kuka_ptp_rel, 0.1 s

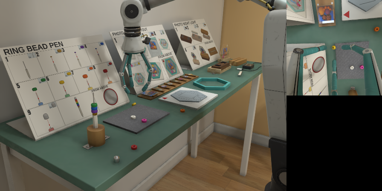R joints 119 18 -125 77 -65 73 74, 611 -40 78, 4 -6 -100, -90 43 -6, 56, tips 0 -34 199, 30 17 200, -30 17 200. Torso joints 295. Camera -145 643 410, 68 -65 -34, -69 -72 0

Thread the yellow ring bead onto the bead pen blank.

PTP_REL {A1 -0.37, A2 -0.08, A3 -0.51, A4 0.17, A5 -0.29, A6 -0.75, A7 0.60}
GRIP(55.6)
